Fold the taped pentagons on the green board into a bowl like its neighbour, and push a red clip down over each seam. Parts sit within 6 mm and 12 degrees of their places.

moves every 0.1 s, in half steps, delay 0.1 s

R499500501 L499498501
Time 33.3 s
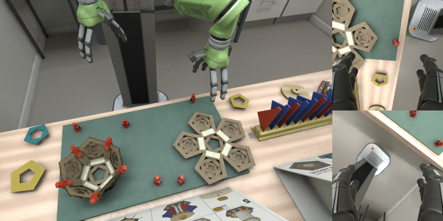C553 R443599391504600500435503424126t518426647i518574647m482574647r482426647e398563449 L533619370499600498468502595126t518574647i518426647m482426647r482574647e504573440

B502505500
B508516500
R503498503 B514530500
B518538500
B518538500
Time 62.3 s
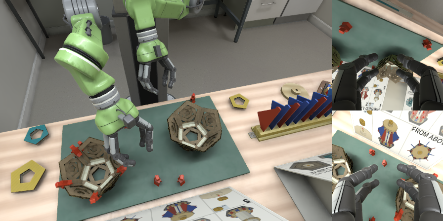C553 R482617298534585460424499435038t518473646i518527647m482527646r482473647e436574395 L497617363527587459578505563038t518527647i518473647m482473647r482527647e520584452

R554558463494528494500 L594512534501460493500
R539550473494524494500 L590518533500460492500
R522540488494516497500 L581528528500460492500
R508528497496510499500 L571536524498462490500
R499514501 L550544517498466490500
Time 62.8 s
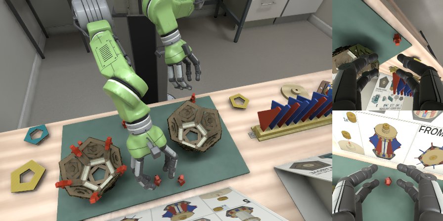C553 R493630291528583451413499450038t518473646i518527647m482527646r482473647e442572391 L521622371545585472551501586038t518527647i518473647m482473647r482527647e521583459

R496504502 L530544509497472492500
R496500502499500499500 L513540504498482493500
L504530501498492496500
L499516501
R500498503
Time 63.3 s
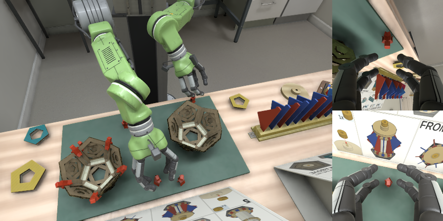C553 R493632290528582450412500452038t518473646i518527647m482527646r482473647e442573391 L527632373554582480535500594038t518527647i518473647m482473647r482527647e521585458

hold
hold
L499498501500498500500
hold
R497498500
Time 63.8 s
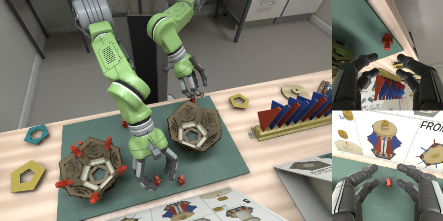C553 R493632290528582450412500452038t518473646i518527647m482527646r482473647e442573391 L527632373554582480535500594038t518527647i518473647m482473647r482527647e521585457

hold
R496498502
hold
hold
hold
R499508501t500505500i500495500m500495500r500506500
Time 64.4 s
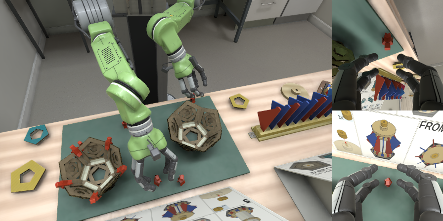C553 R493632290528582450412500452038t518473646i518527647m482527646r482473647e442573391 L527632373554582480535500594038t518527647i518473647m482473647r482527647e521585457

R497518503
R499524504t500505500i500495500
R499522504501498499500t500505500i500495500m500495500r500506500
R497518503t500505500i500495500m500495500r500506500
R497512503t500505500i500495500m500495500r500506500
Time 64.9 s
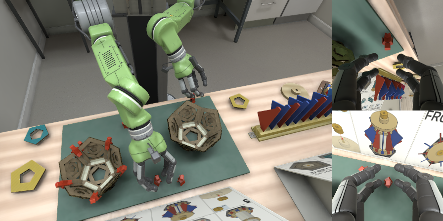C553 R492637291528582451413500451023t518481646i518520647m482520646r482482647e442573390 L527632373554582480535500594038t518527647i518473647m482473647r482527647e521585457

Rt500505500i500495500m500495500r500506500
Rt500505500i500495500m500495500r500506500
Rt500505500i500495500m500495500r500506500
Rt500505500i500495500m500495500r500506500
Rt500505500i500495500m500495500r500506500
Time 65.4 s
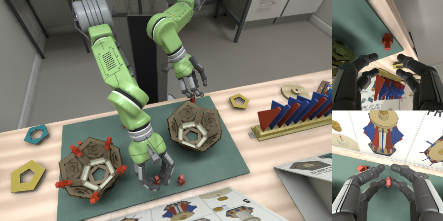C553 R493638291528582451413500451010t518488646i518513647m482514647r482489647e442573390 L527632373554582480535500594038t518527647i518473647m482473647r482527647e521585457

Rt500505500i500495500m500499500r500501499
Rt500505500i500495500m500500499
R499496501t500504500i500495500m500500499
R499486501t500502499i500496498m500494498r500507498
R499472501500500497500t500512493i500481490m500479491r500521490
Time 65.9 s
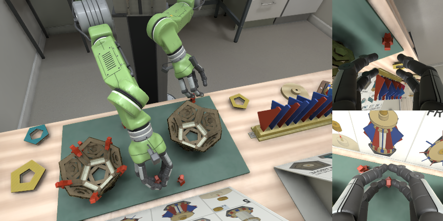C553 R493638291528582451413500451000t518494647i518508647m482514647r482490647e442573390 L527632373554582480535500594038t518527647i518473647m482473647r482527647e521585457

R497454506504500490500t500507496i500489494m500486495r500514494
R495444514508500483500t500501499i500497498m500494498r500506498
R494434527512498476500i500498499
R494434544515498470500t500501499
R497442558516496468500
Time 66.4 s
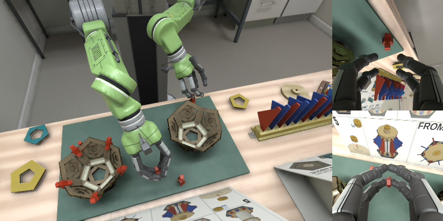C553 R492625294540580456414515451000t518494646i518507646m482513647r482491647e438574393 L527632373554582480535500594038t518527647i518473647m482473647r482527647e521585457

R500456566518496470500
R507474565519496471500
R512488561519496471500
R514504546518496475500
R514514529515496481500
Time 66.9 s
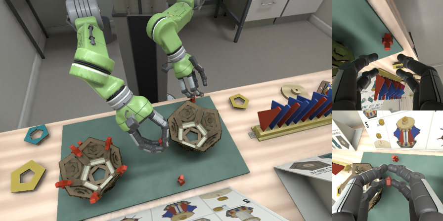C553 R495617311562572470424546454000t518494646i518507646m482513647r482491647e431578403 L527632373554582480534500594038t518527647i518473647m482473647r482527647e521585457

R512518517508498488500
R509518511504500493500
R504512507i500496498
hold
hold
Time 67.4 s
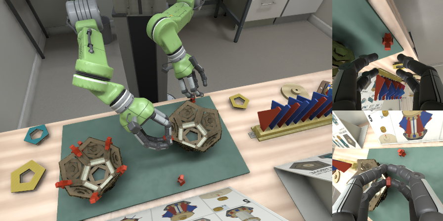C553 R497620313567570474427552456000t518494646i518507646m482513647r482491647e430579403 L527632373554582480535500594038t518527647i518473647m482473647r482527647e521585457

R500498503i500497499
Rt500503499
hold
hold
R500498503
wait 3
R502504504503498503500 L499510501t500495500i500505500m500505500r500495500
R506510506504496504500 L499520501500498500500
R509516508 L499526501500496500500t500495500i500505500m500505500r500495500
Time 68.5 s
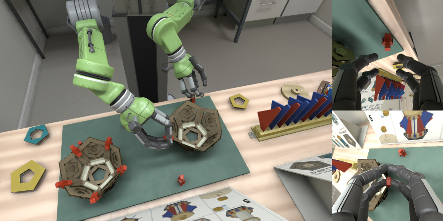C553 R497621314566570474427552455000t518494646i518507646m482513647r482491647e431579403 L527632373554582480534500594036t518526647i518474647m482474647r482526647e521585457

R510520510 L499524501500496500500t500495500i500505500m500505500r500495500
R509518508 L497518503t500495500i500505500m500505500r500495500
R507514507500500500500t500502499 L497510503t500495500i500505500m500505500r500495500
R504510507 Lt500495500i500505500m500505500r500495500
R503506506 L500502503t500495500i500505500m500505500r500495500
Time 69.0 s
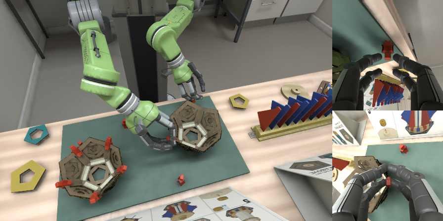C553 R500625315566572476427552455000t518494646i518507646m482513647r482491647e432580403 L527638373554582482532500595018t518516647i518482647m482482647r482518647e520586456

Lt500495500i500505500m500505500r500495500
Lt500495500i500505500m500505500r500495500
L499498501t500499500i500501500m500505500r500495500
Lm500505500r500495500
L499496501i500500499m500505500r500495500
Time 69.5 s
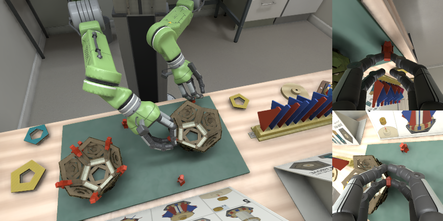C553 R500626316566572476427552455000t518494646i518507646m482513647r482491647e432580403 L527638373554582482532500595010t518512647i518486647m482489647r482512647e520586457

Rt500497500i500502500m500499499r500500499 L500484500m500505500r500495500
Rt500486501i500512501m500508500r500490500 L500468500501502501500t500493497i500510496m500508496r500492496
Rt500480501i500519501m500513500r500483500 L498446493507510504500t500480490i500528486m500524485r500475485
Rm500513500r500484500 L497426483513518507500t500470482i500541473m500537471r500462471
Rt500491500i500511500 L496414466516522509500t500468479i500544468m500540467r500460467
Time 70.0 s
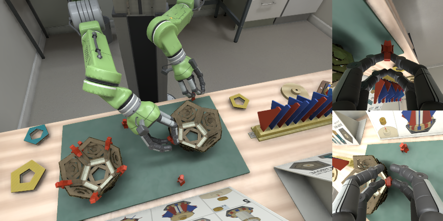C553 R500626316566572476427552455026t518478647i518520647m482521647r482480647e432580403 L526630372552584482537498593007t518510646i518487646m482495645r482505645e519584455

R499498501 L496410449517524511500m500539469
R493486496 L497412434517524511500r500461468
R486472492500498500500 L498418424517526511500i500544468e480476401
R480460492496492504500 L498428415514526511500t500470481r500461469e484472394
R477454498492484509500e497492489 L500438409514526511500e489464393
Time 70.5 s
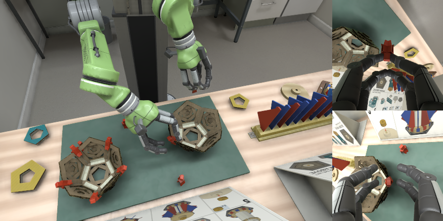C553 R499624315566572476427552455038t518473647i518527647m482527646r482473647e432579402 L526610358540590485555489583006t518509645i518487646m482496644r482505645e515580439

R472446506486476512500e494494489 L502450405512526511500e494458390
R465442514485470513500e493494493 L503460401512526511500e500458390
R460442525483466515500 L504470397510526512500e504460391
R453448532483464515500 L504482394510526512500e510460394
R447458541485464513500 L507498394509528514500e511464398
